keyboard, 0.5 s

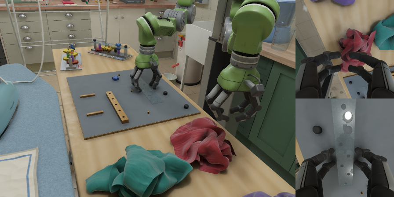R 10 429 861, 0 100 1, -91 0 -41, 51, tips 18 -33 146, 18 33 147, -18 33 147, -18 -33 147. L 230 330 493, 0 100 0, -100 0 -9, 17, tips 18 16 131, 18 -16 131, -18 -16 130, -18 16 130. Base. Camera 454, 2 49 87, 100 -4 0

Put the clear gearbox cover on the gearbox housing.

R> f1 x16 thumb 0 8 0 index 0 -9 0 middle 0 -10 0 ring 0 9 0
